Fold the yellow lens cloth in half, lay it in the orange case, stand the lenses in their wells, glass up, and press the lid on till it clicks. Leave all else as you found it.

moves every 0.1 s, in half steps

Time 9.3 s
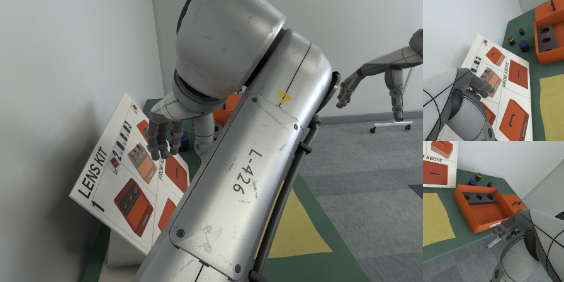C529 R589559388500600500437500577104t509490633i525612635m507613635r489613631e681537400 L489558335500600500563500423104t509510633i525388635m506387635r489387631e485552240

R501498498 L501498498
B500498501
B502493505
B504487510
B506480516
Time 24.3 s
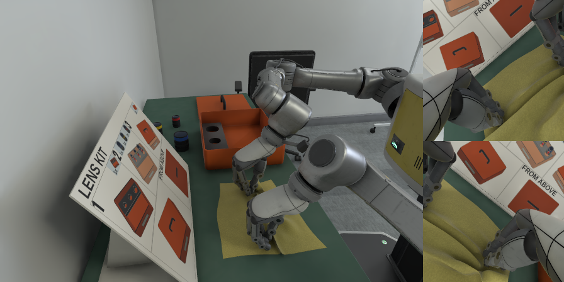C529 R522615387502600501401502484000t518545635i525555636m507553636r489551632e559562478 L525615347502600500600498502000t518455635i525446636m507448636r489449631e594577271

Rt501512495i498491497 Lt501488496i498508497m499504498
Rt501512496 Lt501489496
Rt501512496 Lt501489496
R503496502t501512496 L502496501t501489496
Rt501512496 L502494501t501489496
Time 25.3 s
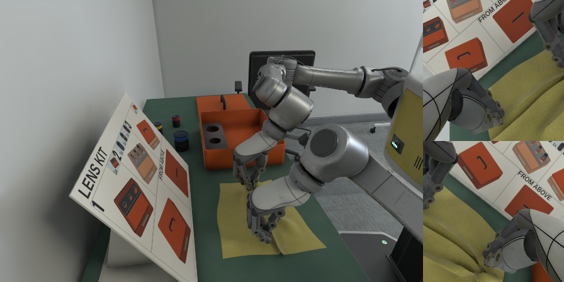C529 R522610387502600501401502484000t518546635i526554636m506552635r489551632e559559478 L525610348502600500600498502000t518455635i526446636m506448635r489449631e594574271

R502470501t500500499i499501500m501503500r500504500 L503470502t500499500i499499500m501497500r500496500
R502482501 L502482501
Rr500504500
R502498501t501504499i499498499m500500499 Lt500497499
Rt501506499i499496499 Li499502499
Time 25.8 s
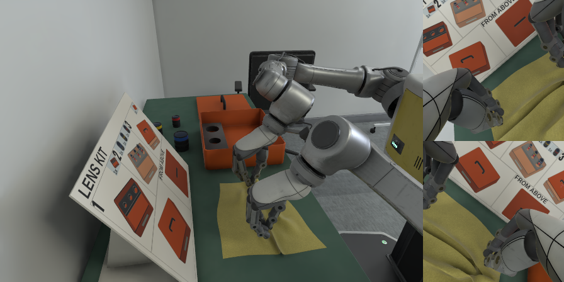C529 R522607387502600500401502484000t518545634i525556636m507554635r489555632e560557477 L525607348502600500600498502000t518455635i525444636m507445635r489445631e593572271

Rm500499500
Rt500504499i499497499 Lt500497499
Rt500502499i500498499 Li500503499
Rt500502499m499500500 Lt500497499m500501499
Lt500497499
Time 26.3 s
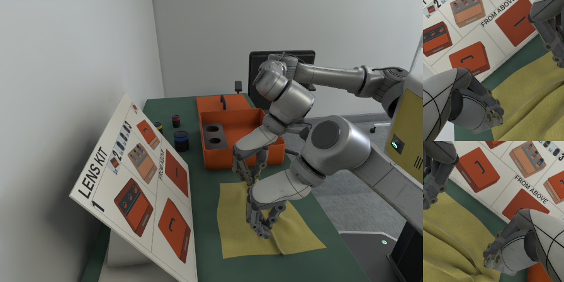C529 R522607387502600500401502484000t517543635i525554635m506554635r489555632e560557477 L525607348502600500600498502000t518454635i526444636m507445635r489445631e593572271

Lt500497499i499503499
Lt500496499
Ri500501500m501500500
hold
Lt500497499
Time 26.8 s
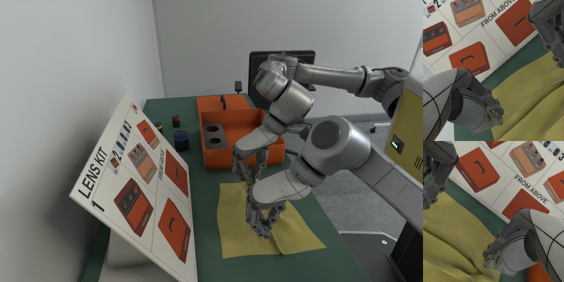C529 R522607387502600500401502484000t517543635i525553635m507554635r489555632e560557477 L525607348502600500600498502000t518454635i525444636m507445635r489445631e593572271

Rt501503499
hold
hold
hold
hold
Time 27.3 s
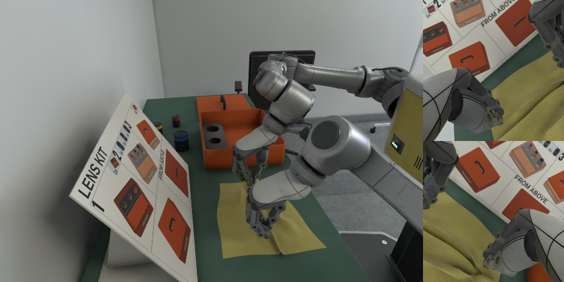C529 R522607387502600500401502484000t517543635i525553635m507554635r489555632e560557477 L525607348502600500600498502000t518454635i525444636m507445635r489445631e593572271

Ri501502500
hold
hold
hold
hold
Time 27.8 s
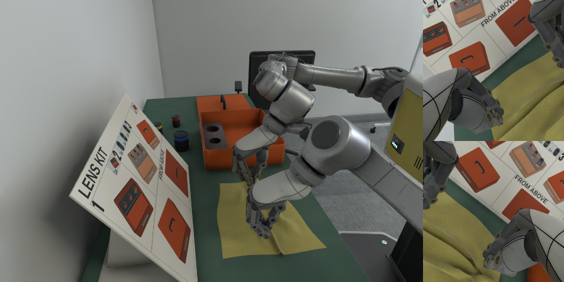C529 R522607387502600500401502484000t517543635i525553635m507554635r489555632e560557477 L525607348502600500600498502000t518454635i525444636m507445635r489445631e593572271

hold
Rt501503499i500503500
hold
hold
Rt501504499i501502500
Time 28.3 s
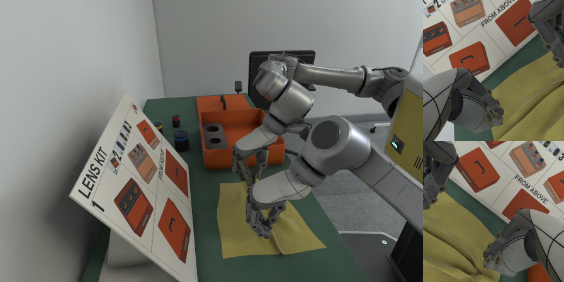C529 R522607387502600500401502484000t517543635i525553635m507554635r489555632e560557477 L525607348502600500600498502000t518454635i525444636m507445635r489445631e593572271

Ri501502500
Ri501502500
Rt501503499
hold
hold
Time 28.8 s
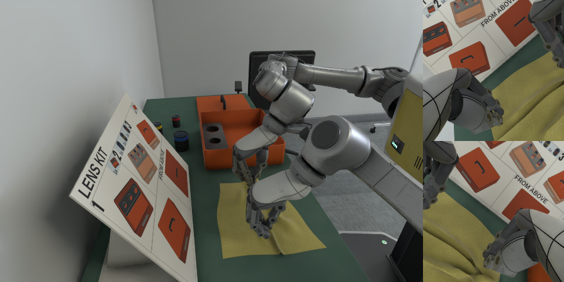C529 R522607387502600500401502484000t517543635i525553635m507554635r489555632e560557477 L525607348502600500600498502000t518454635i525444636m507445635r489445631e593572271

hold
hold
hold
hold
hold
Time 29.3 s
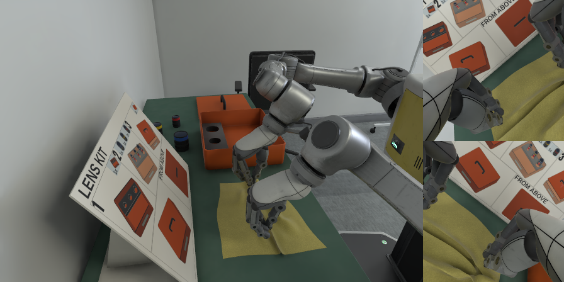C529 R522607387502600500401502484000t517543635i525553635m507554635r489555632e560557477 L525607348502600500600498502000t518454635i525444636m507445635r489445631e593572271

hold
hold
hold
hold
hold
